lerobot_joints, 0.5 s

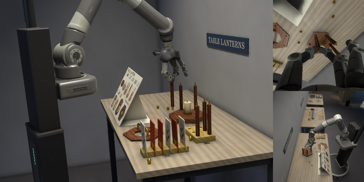R joints -14 28 -27 107 10 50 -57, 606 -66 234, 12 3 -99, 95 30 12, 0, tips 0 -14 175, 30 96 176, 0 10 177, -30 95 177. Torso joints 851. Base. Camera -483 -1592 614, 48 85 -23, 86 -50 -6
{"j1.pos": -13.9, "j2.pos": 28.3, "j3.pos": -27.3, "j4.pos": 107.1, "j5.pos": 9.7, "j6.pos": 50.3, "j7.pos": -57.0, "grip.pos": 0, "thumb_x.pos": 0.0, "thumb_y.pos": -13.8, "thumb_z.pos": 175.1, "index_x.pos": 30.3, "index_y.pos": 95.9, "index_z.pos": 175.7, "middle_x.pos": 0.0, "middle_y.pos": 9.9, "middle_z.pos": 177.3, "ring_x.pos": -30.3, "ring_y.pos": 94.6, "ring_z.pos": 176.6, "t1.pos": 851.1, "forward.pos": 0.0, "left.pos": 0.0, "turn_left.pos": 0.0}

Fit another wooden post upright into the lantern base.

{"j1.pos": -14.2, "j2.pos": 29.5, "j3.pos": -27.8, "j4.pos": 107.4, "j5.pos": 11.9, "j6.pos": 49.0, "j7.pos": -58.0, "grip.pos": 0, "thumb_x.pos": 0.0, "thumb_y.pos": 0.0, "thumb_z.pos": 169.1, "index_x.pos": 30.3, "index_y.pos": 95.6, "index_z.pos": 175.9, "middle_x.pos": 0.0, "middle_y.pos": -11.5, "middle_z.pos": 166.4, "ring_x.pos": -30.3, "ring_y.pos": 94.5, "ring_z.pos": 176.7, "t1.pos": 851.0, "forward.pos": 0.0, "left.pos": 0.0, "turn_left.pos": 0.0}
